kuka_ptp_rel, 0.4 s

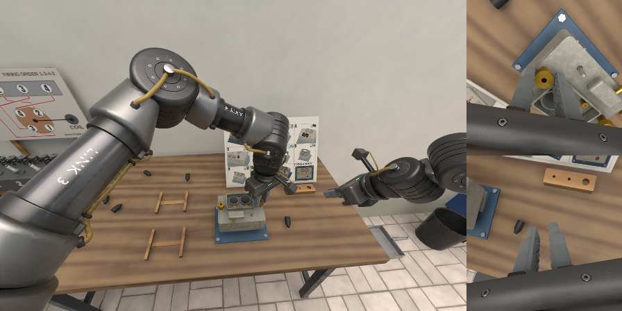R joints 110 56 -114 128 -48 -15 -59, 520 -250 1036, 46 34 -82, 59 -81 0, 14. L joints 111 -11 -123 85 -54 23 -132, 507 -39 977, 0 0 -100, -66 75 0, 24. Torso joints 767. Base. Camera 135 9 1474, 77 9 -63, 12 -99 0

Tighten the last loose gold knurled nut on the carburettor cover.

R: PTP_REL {A1 -0.01, A2 0.12, A3 -0.01, A4 0.00, A5 0.04, A6 0.03, A7 -0.12}
L: PTP_REL {A1 -0.03, A2 -0.06, A3 0.06, A4 -0.07, A5 -0.07, A6 0.01, A7 0.29}
L: GRIP(38.9)
